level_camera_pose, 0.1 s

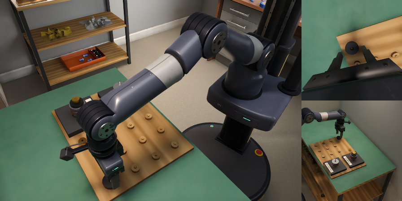R -112 593 340, 0 100 0, -57 0 82, 62. Base. Camera 656, 0 68 74, 100 -1 0
R472648335500600500443500582062 B500500500

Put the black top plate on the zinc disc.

hold
